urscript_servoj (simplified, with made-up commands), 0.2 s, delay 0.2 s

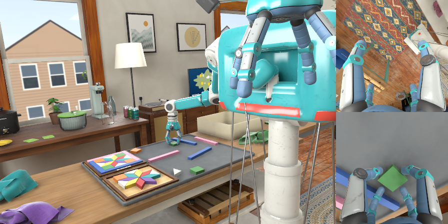R joints -40 33 49 75 51 -79 27, -87 -711 28, 0 0 -100, 2 -100 0, 54, tips 0 -34 123, 34 0 123, 0 34 123, -33 0 123. L joints 86 55 -62 75 -85 105 -52, 497 292 448, 0 1 -100, -1 -100 -1, 126, tips 0 73 123, 73 0 123, 0 -73 123, -73 0 123. Torso joints 589. Base. Camera 804 466 479, -58 -79 -18, -80 60 -7
right: servoj([-0.6896, 0.5717, 0.8572, 1.3095, 0.8892, -1.3850, 0.4635])
right: rq_move(145)
right: set_thumb([0.000, -0.034, 0.123])
right: set_index([0.034, 0.000, 0.123])
right: set_middle([0.000, 0.034, 0.123])
right: set_ring([-0.033, 0.000, 0.123])
left: servoj([1.5082, 0.9612, -1.0809, 1.3023, -1.4875, 1.8350, -0.9063])
left: rq_move(0)
left: set_thumb([0.000, 0.073, 0.123])
left: set_index([0.073, 0.000, 0.123])
left: set_middle([0.000, -0.073, 0.123])
left: set_ring([-0.073, 0.000, 0.123])
set_torso([0.589])
set_base([0.000, 0.000, 0.0000])

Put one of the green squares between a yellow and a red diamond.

right: servoj([-0.6792, 0.5717, 0.8516, 1.2897, 0.8831, -1.3722, 0.4569])
right: set_index([0.033, 0.000, 0.123])
right: set_middle([0.000, 0.033, 0.123])
